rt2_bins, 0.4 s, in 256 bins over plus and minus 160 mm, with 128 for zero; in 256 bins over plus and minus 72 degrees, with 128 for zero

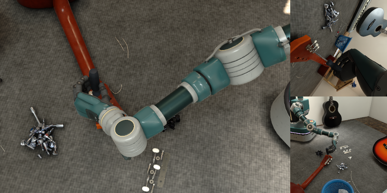R 602 -495 173, -60 -74 -31, 80 -57 -20, 19, tips 16 30 124, 21 64 126, 3 62 125, -12 61 121, -27 59 109. Camera 823 -87 1004, -34 -33 -88, -80 60 8

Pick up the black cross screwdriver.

0 127 129 128 128 128 128 245 127 128 128 128 128 128 128 128 128 128 128 128 128 128 128
